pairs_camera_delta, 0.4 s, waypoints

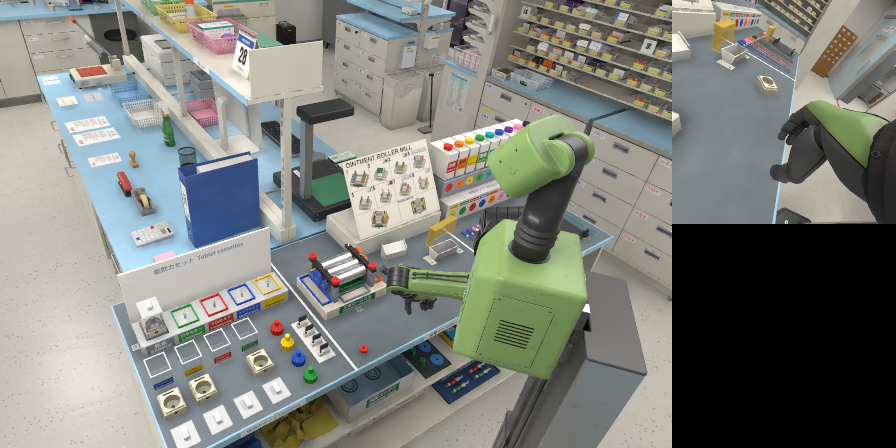R 260 270 1561, -4 75 66, 90 -26 35, 41, tips 15 19 124, 24 75 126, 6 75 125, -10 40 66. Base. Camera 1209, 5 -81 -58

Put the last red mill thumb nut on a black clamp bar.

position x=+8 y=+12 z=-15 rotation rx=-2.1 ry=-0.4 rz=-1.7 thumb thumb_x=+0 thumb_y=+0 thumb_z=+0 index index_x=+0 index_y=+1 index_z=-1 middle middle_x=+0 middle_y=+0 middle_z=+0 ring ring_x=+0 ring_y=+0 ring_z=+0 | base forward=+0 left=+0 turn_left=+0.0
